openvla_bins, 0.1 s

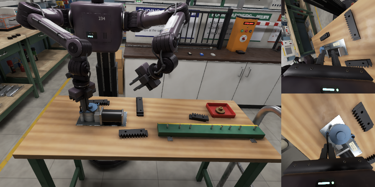R -260 70 769, -6 85 53, 52 -42 74, 4. L -30 -36 769, -65 39 65, 59 80 11, 22. Base. Camera 587, 5 -84 -54

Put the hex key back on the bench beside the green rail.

128 127 127 128 128 127 0 128 128 128 128 128 128 50 128 128 128
